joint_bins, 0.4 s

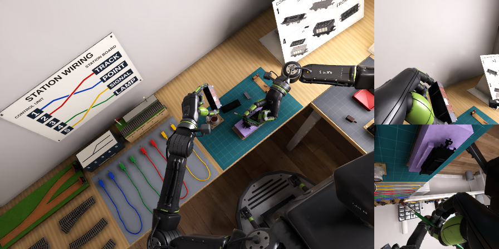R joints 46 40 -65 92 -44 63 -47, 402 2 917, 8 96 26, -66 25 -71, 2, tips 15 38 125, 24 56 125, 5 54 126, -10 43 56, -22 42 51. L joints 38 48 -42 112 63 -31 44, 514 80 979, 12 -77 -63, -92 15 -36, 58, tips 15 4 125, 15 -93 127, 7 -45 63, -10 -43 56, -22 -42 51. Torso joints 397. Base. Camera 151 237 1825, 36 -4 -93, -51 -84 -16

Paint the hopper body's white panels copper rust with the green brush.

153 89 111 80 132 141 180 0 128 128 128 128 128 128 128 129 128 128 128 128 128 128 128 150 108 124 108 129 115 126 114 128 128 128 128 128 128 128 128 128 128 128 128 128 128 128 128 128 128 128
